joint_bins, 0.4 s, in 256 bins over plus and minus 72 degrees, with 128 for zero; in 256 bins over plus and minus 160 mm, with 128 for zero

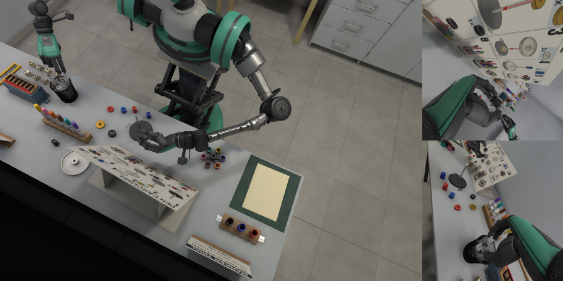R joints 60 118 -65 120 133 -43 -63, 370 -416 175, 12 -3 -99, 68 73 6, 32, tips 15 23 124, 24 70 125, 6 70 125, -10 40 66, -21 39 60. L joints 30 58 -32 115 109 -44 108, 480 76 202, 11 -97 22, -32 18 93, 32, tips 15 -23 124, 23 -70 125, 6 -70 125, -10 -40 66, -21 -39 60. Torso joints 235. Base. Camera 773 451 1072, -42 -15 -90, -47 88 7

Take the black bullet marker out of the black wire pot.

127 126 123 128 126 133 125 86 128 128 128 128 128 128 128 128 128 128 128 128 128 128 128 128 128 128 128 128 128 128 85 128 128 128 128 128 128 128 128 128 128 128 128 128 128 128 128 128 128 128
